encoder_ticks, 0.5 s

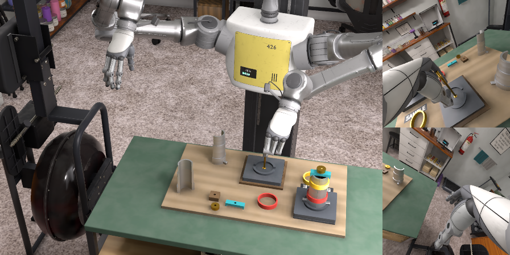R joints 75 75 -28 96 -102 99 -146, 594 -319 1122, 0 0 -100, 100 0 0, 104, tips 9 -10 133, 25 112 135, 7 113 135, -11 113 131. L joints 118 74 -120 136 51 -51 111, 594 175 958, 8 -19 -98, -99 -9 -6, 6, tips 17 -35 122, 18 -67 124, 7 -47 80, -11 -44 71. Torso joints 569. Base. Camera 1946 521 2029, -75 -33 -58, -40 92 -1
2899,2899,1731,3140,889,3179,383,104,9,-10,133,25,112,135,7,113,135,-11,113,131,3392,2893,687,3594,2630,1473,3313,6,17,-35,122,18,-67,124,7,-47,80,-11,-44,71,569,0,0,2048

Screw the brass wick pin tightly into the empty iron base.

2898,2899,1730,3140,889,3179,383,104,9,-10,133,25,112,135,7,113,135,-11,113,131,3459,2634,738,3510,3009,1057,3908,6,17,-35,122,18,-66,123,7,-46,80,-11,-43,71,570,0,0,2048
